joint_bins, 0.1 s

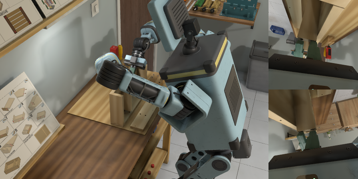R joints 133 44 -110 124 -62 27 -26, 402 -12 252, 2 78 -62, -100 1 -1, 0. L joints 149 27 -126 112 -36 29 136, 441 -6 249, -1 -64 -77, 100 -2 1, 0. Torso joints 436. Base. Camera -193 1407 1281, 30 -76 -58, -93 -37 0

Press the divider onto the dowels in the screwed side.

126 127 127 127 127 127 127 1 126 127 128 127 128 127 127 0 128 128 128 128
